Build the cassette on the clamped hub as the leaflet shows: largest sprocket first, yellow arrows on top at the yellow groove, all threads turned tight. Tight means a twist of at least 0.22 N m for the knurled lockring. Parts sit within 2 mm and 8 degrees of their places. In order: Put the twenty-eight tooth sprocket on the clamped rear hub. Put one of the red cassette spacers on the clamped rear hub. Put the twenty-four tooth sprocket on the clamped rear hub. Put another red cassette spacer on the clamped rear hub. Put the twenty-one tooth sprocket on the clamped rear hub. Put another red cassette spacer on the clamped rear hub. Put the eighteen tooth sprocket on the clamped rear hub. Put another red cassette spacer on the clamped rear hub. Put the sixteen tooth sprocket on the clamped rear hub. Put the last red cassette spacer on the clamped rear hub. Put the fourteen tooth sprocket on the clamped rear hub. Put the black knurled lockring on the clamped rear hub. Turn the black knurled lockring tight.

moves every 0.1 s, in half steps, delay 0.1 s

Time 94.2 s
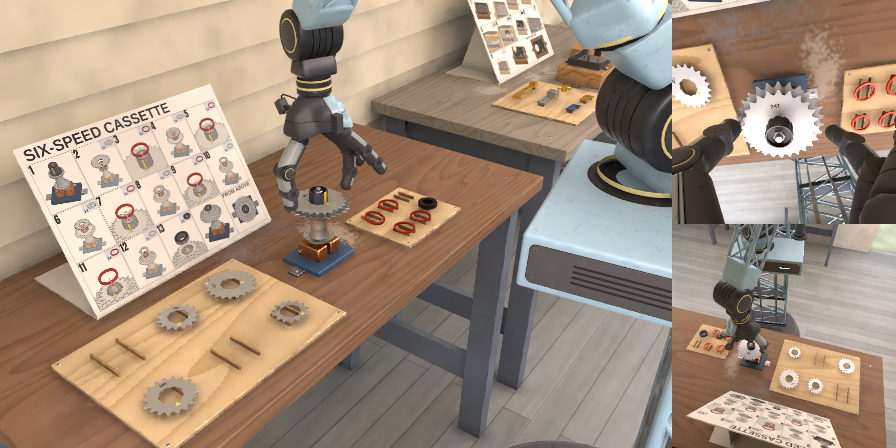C531 R492647524504600495575500566104t500435676i530624657m500562678r470624657e534492463

R502492501
R500482500
R500474500
R500478500
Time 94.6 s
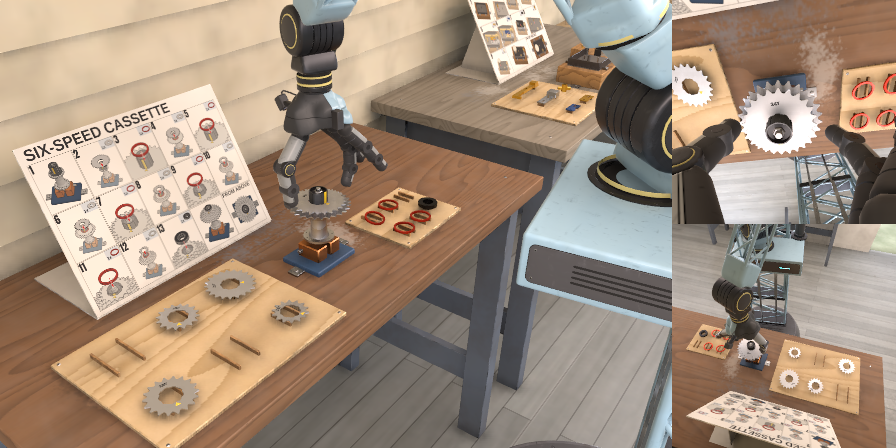C531 R492644524504600495575500566105t500435676i530624657m500562678r470624657e536490462

hold
R500498500
R500500500
hold
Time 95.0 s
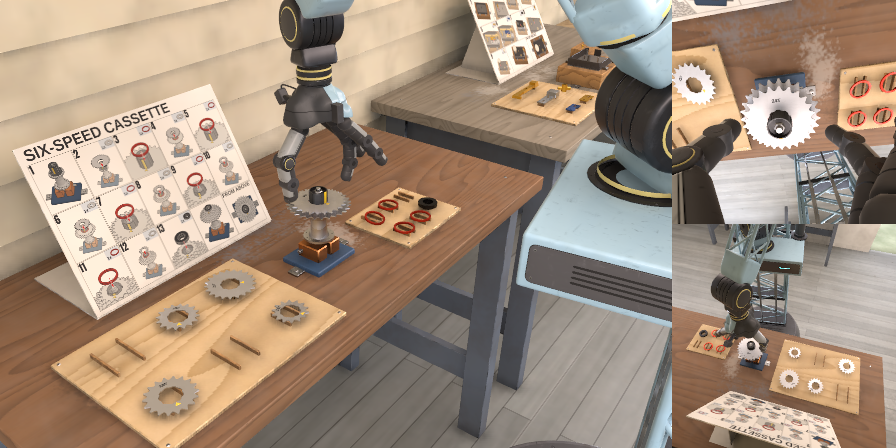C531 R492642524504600495575500566105t500435676i530624657m500562678r470624657e537490462

Rt500497501m500503501
Rt500490502m500511502
Rt500481502m500520501
Rt500478500m500522500
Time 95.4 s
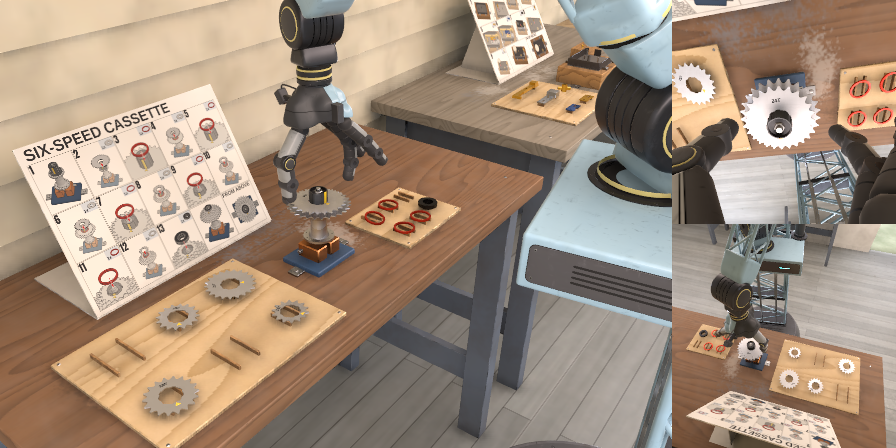C531 R492642524504600495575500566119t500429677i530624657m500570679r470624657e537490462

Rt500485499m500516498
Rt500493499
Rt500495498
Rm500501500
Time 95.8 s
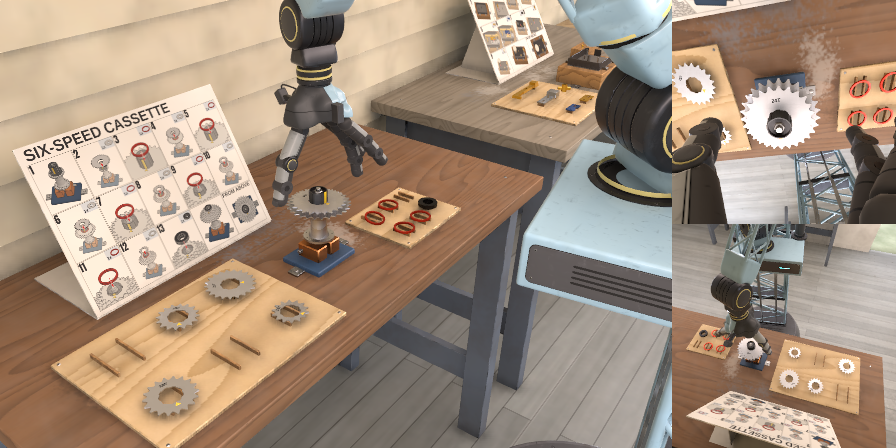C531 R492642524504600495575500566153t500411677i530624657m500590678r470624657e537490462

hold
R500494500e502500495
R502488501499500502500t500501500m500499500e507496494
R505480504500504509500t500505500m500495500e527480504
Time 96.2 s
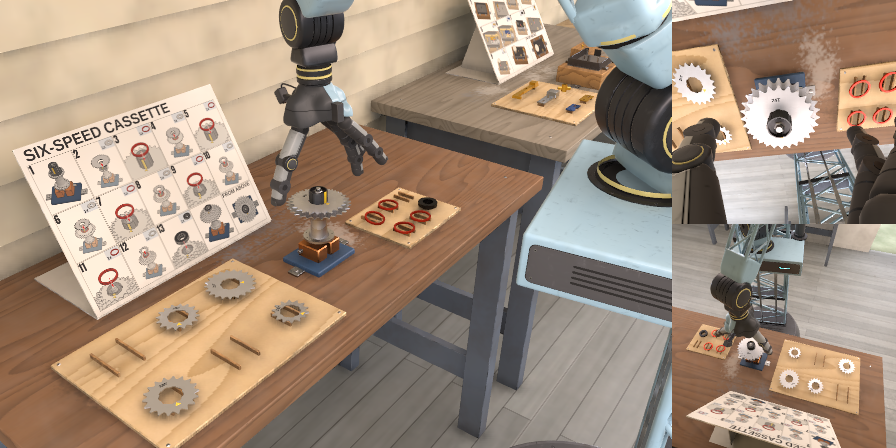C531 R492641524504600495575501566153t500408676i530624657m500590678r470624657e538489461

R511476509502508519500t500508500m500492500
R518476517502514525500t500510500m500490500
R523482526501520527500t500510500m500490500
R527492532501522527500t500509500m500490500
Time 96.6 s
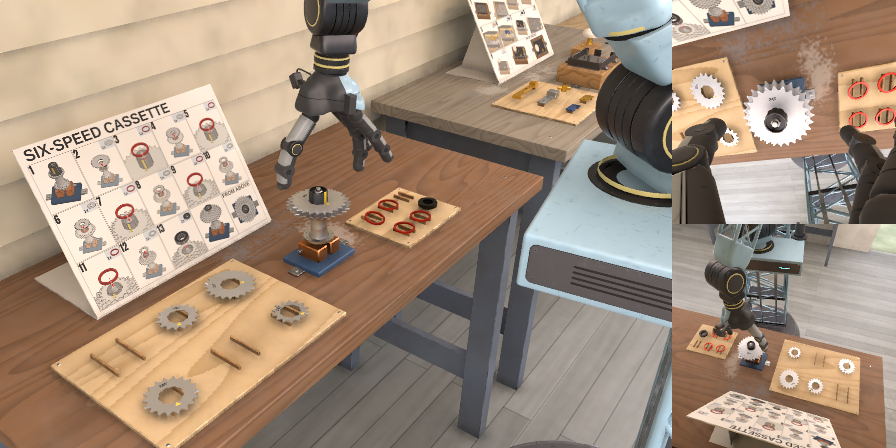C531 R494637526490599496579510560139t500418676i530624657m500580678r470624657e546484465

R529500533499522526500t500507500m500490500
R529506533497524525500t500506499m500490499
R529512533496524523500t500506499m500489499
R528518530496522523500t500507500m500489500
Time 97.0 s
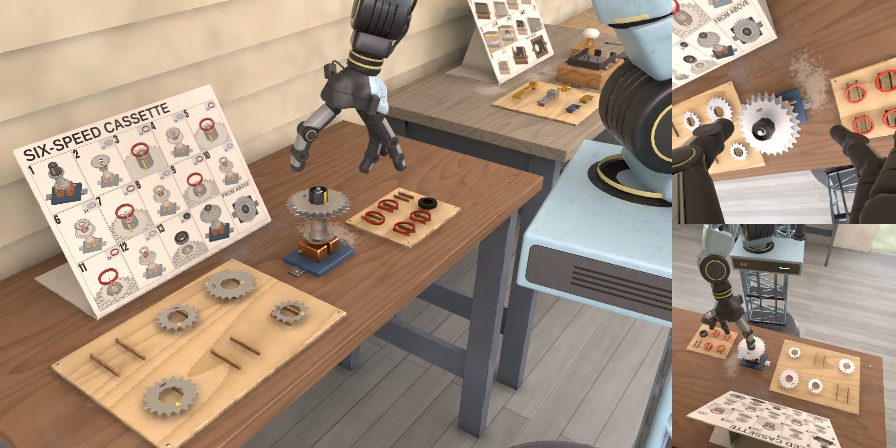C531 R499637533472596499585526546117t500427676i530624657m500567678r470624657e557478476

R526520530495522520500t500508500m500489500
R524522529493522519500t500508500m500489500
R522526528493522516500t500508500m500489500
R522526528492522514500t500509500m500489496
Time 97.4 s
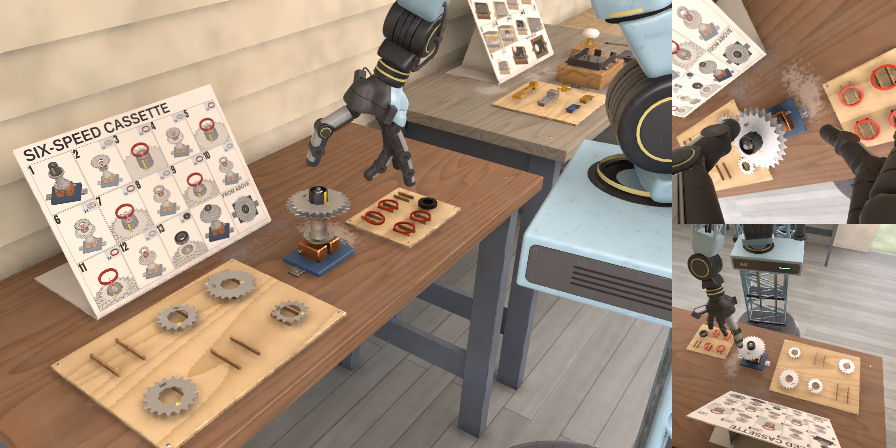C531 R505642539458591500586539531096t500435676i530624657m500554678r470624657e559477487

R522526528492522512500t500509500m500488491
R521528527491520509500t500509500m500489487
R521530527492520507500t500509500m500495493
R519528526491520505500t500509498m500496492
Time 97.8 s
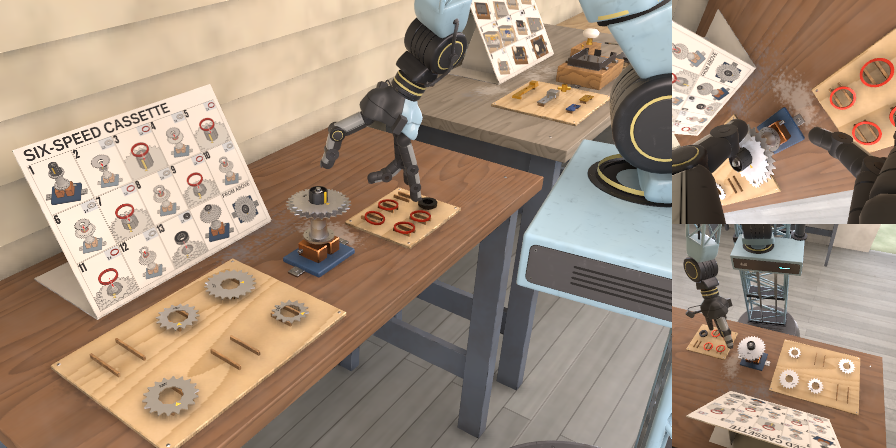C531 R509648545452588502587548515071t500444676i530624657m500538667r470624657e554481495

R521528525489522504500t500510494m500497494
R521528525488522501500t500511489
R519528526488520497500t500511485e473524525
R517528525490520493500t500510492i500499501m500495498r500499501
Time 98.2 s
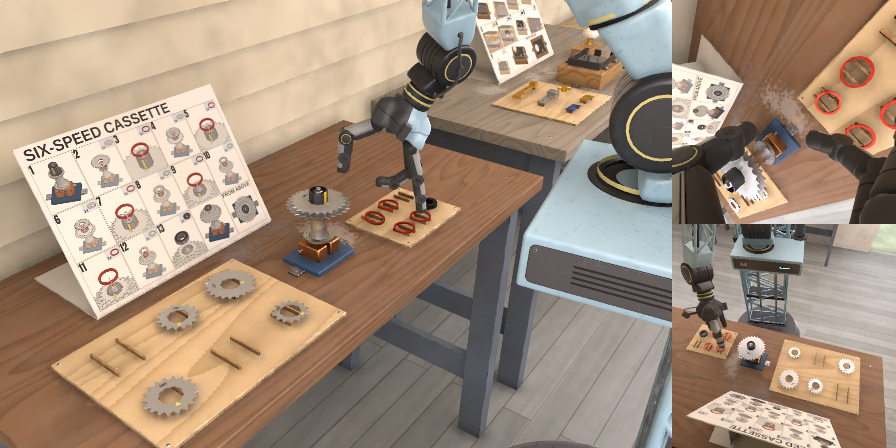C531 R514655551451587502587549496052t500460666i530624657m500534660r470624657e547488503

R519528526491520491500t500497501i500501500m500500499r500501500
R521528527490522489500t500498500m500501500
R519526526490522489500t500501496m500501501
R517526525491522487500t500506499i500496504m500492498r500497503
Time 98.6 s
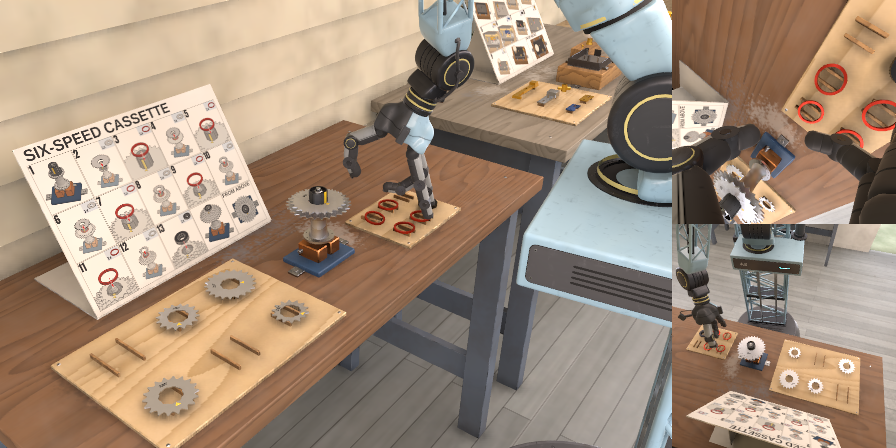C531 R518660556456590503588543481050t500461663i530626656m500534660r470625657e544491507

R517528525490522482500t500498501i500499501m500501500r500500499
R519528526491522481500t500500498r500501499
R519528526492522479500
R517526525492522479500
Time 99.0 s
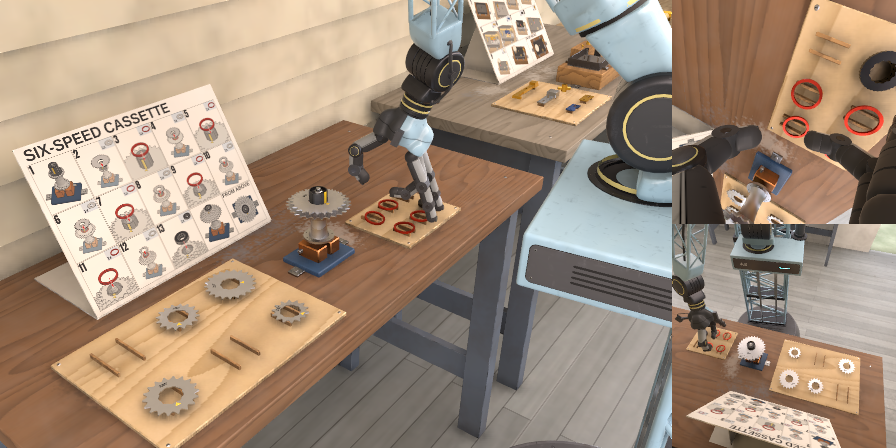C531 R522666561468595503588531464047t500463660i530624657m500533659r470624657e541494510

R517528525493522477500
R514526522494522475500t500500499
R512522521495522473500
R509518515495520473500
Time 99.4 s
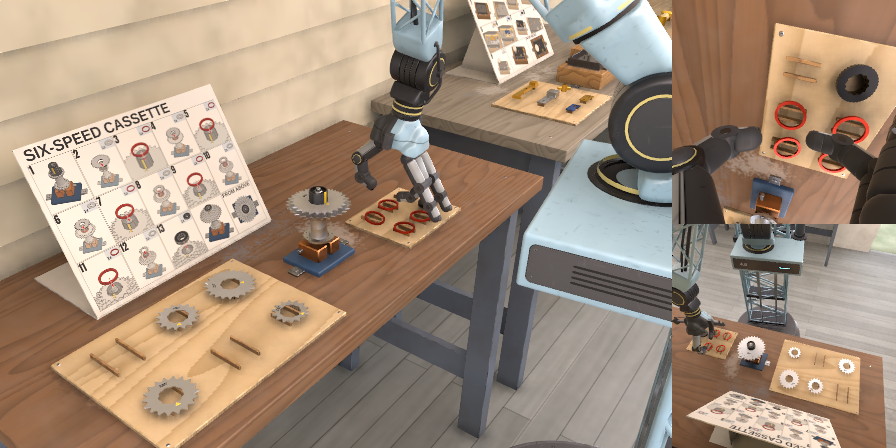C531 R525671566484599501585514449048t500464658i530624657m500535660r470625657e533500510

R506514511497516472500
R504508506500510480500
R501502503
hold
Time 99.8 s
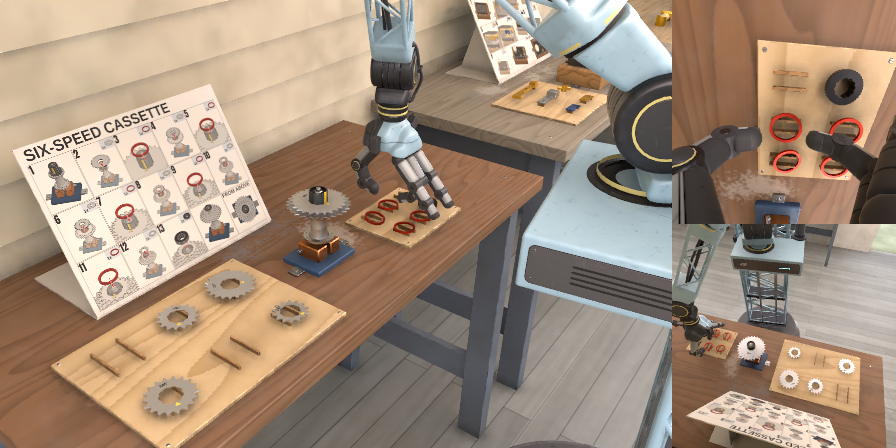C531 R527674568500600500580500441048t500464658i530624657m500535660r470625657e521509502

hold
R498510495
R499518493
R502522496
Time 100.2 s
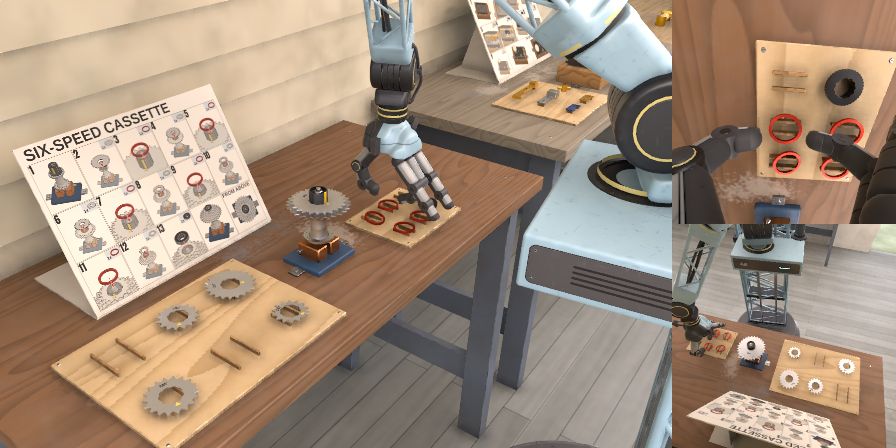C531 R527675568500600501580500441048t500464658i530624657m500535660r470625657e520511502

R501518498
R498512499
R500504500
hold
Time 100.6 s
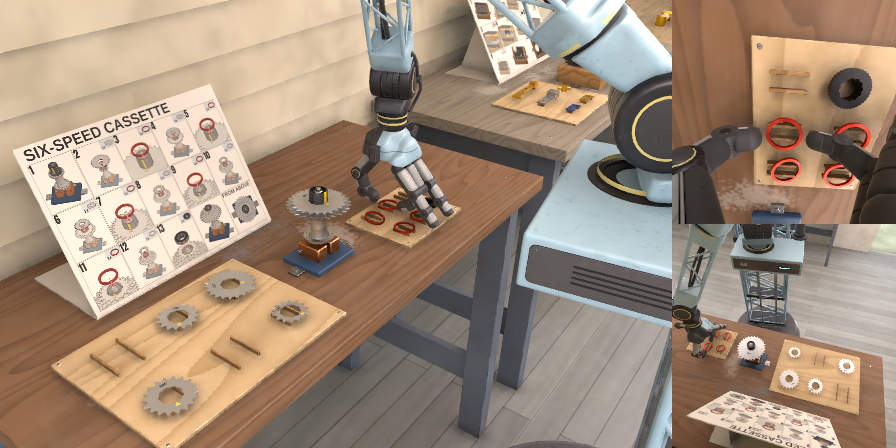C531 R527678568500600501580500441048t500464658i530624657m500535660r470625657e519512503

Rt500501500m500498500
Rt500504500m500495500
hold
Rm500496501
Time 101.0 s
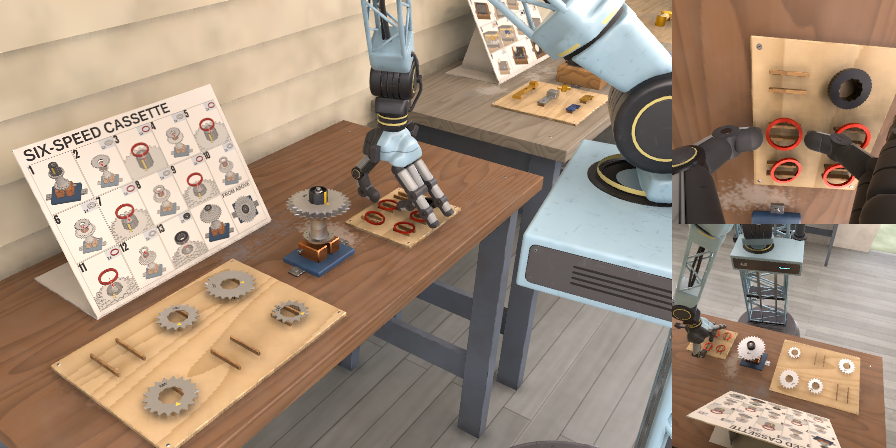C531 R527678568500600501580500441042t500466658i530624657m500531660r470625657e519512503

Rt500504500m500496501
Rt500505500m500495500
Rt500505500m500495500
Rt500500499m500498499
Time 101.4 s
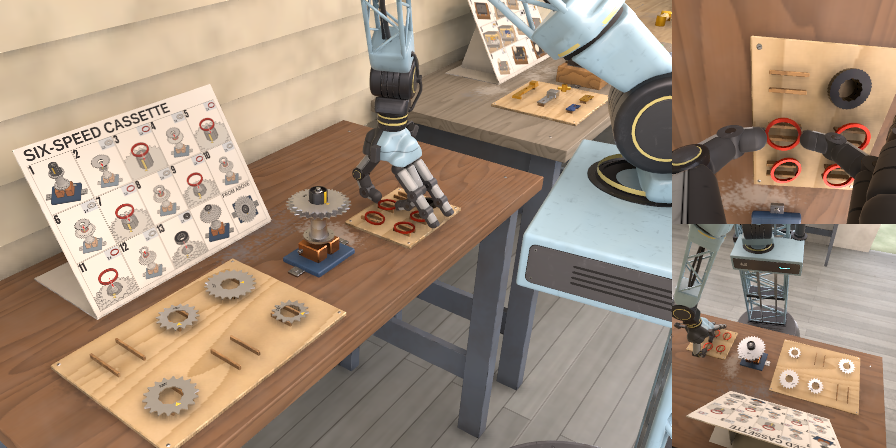C531 R527678568500600501580500441036t500469658i530624657m500528660r470625657e519512503

Rt500500499i500498502m500497499r500497503
R500500500i500496503r500495504
R500498500t500502499i500495504m500497499r500495504
R500496500r500496503
